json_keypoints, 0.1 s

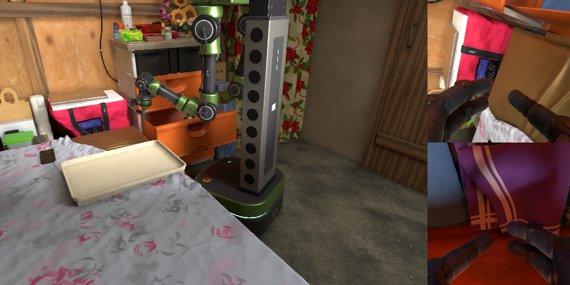R 433 -116 381, -26 9 -96, -42 -91 3, 16, tips 0 -16 143, 12 18 145, -12 17 145. L 517 288 691, 82 -26 -51, -53 0 -85, 20, tips 0 19 146, 12 -18 146, -12 -18 146. Base. Camera -701 1388 1192, 49 -77 -41, -84 -54 0
{"right": {"points": [463.5, -127.1, 496.6, 440.2, -99.7, 380.7, 425.0, -132.5, 381.7], "thumb": [0.0, -16.0, 143.3], "index": [11.5, 17.6, 145.4], "middle": [-11.5, 16.9, 145.3]}, "left": {"points": [419.1, 319.0, 752.2, 506.8, 288.3, 673.7, 528.1, 288.3, 707.7], "thumb": [0.0, 19.0, 145.6], "index": [11.5, -18.2, 146.4], "middle": [-11.5, -18.4, 146.3]}, "base": [0.0, 0.0, 0.000]}

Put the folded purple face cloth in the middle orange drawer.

{"right": {"points": [464.1, -124.1, 493.3, 442.5, -97.6, 376.0, 423.5, -139.3, 379.1], "thumb": [0.0, -21.7, 145.1], "index": [11.5, 21.3, 146.6], "middle": [-11.5, 21.1, 146.5]}, "left": {"points": [419.3, 319.0, 752.1, 507.1, 288.2, 673.6, 528.3, 288.2, 707.5], "thumb": [0.0, 18.9, 145.7], "index": [11.5, -18.4, 146.2], "middle": [-11.5, -18.5, 146.4]}, "base": [-0.2, 0.1, 0.000]}
